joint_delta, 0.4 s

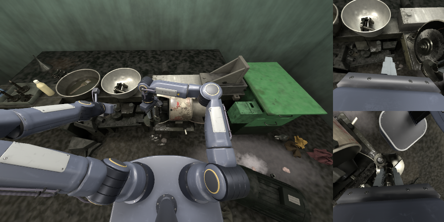R joints -4 80 65 76 113 -92 -160, 426 100 232, -20 -2 -98, -81 57 16, 23. L joints 63 11 41 127 33 4 104, 452 325 296, 66 -12 -74, -18 -98 1, 0. Torso joints 412. Base. Head 0 56. Camera 44 2 848, 56 0 -83, 0 -100 0

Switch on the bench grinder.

R499497501498501497499477 L501501501500500499499500 B500500500
